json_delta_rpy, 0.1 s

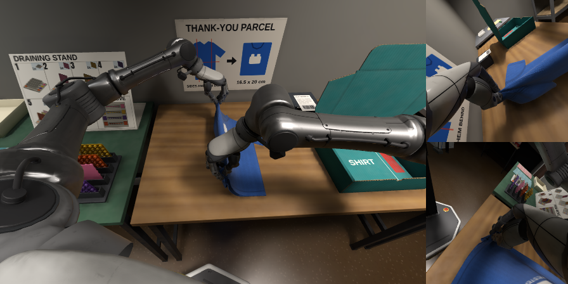R 400 106 923, 4 -8 -100, -43 90 -9, 0, tips 19 52 132, 28 61 136, 6 60 135, -11 54 131. L 708 249 924, 4 -8 -100, -42 90 -9, 0, tips 18 -48 131, 18 -64 135, 6 -62 134, -11 -59 131. Base. Head 22 48. Camera 129 31 1366, 62 25 -75, 37 -93 0

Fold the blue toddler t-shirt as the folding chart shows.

{"right": {"position": {"x": -2.1, "y": 4.8, "z": -4.9}, "rotation": {"roll": -1.0, "pitch": -0.2, "yaw": 0.0}}, "left": {"position": {"x": -2.3, "y": 4.8, "z": -4.5}, "rotation": {"roll": -0.9, "pitch": -0.3, "yaw": 0.0}}}
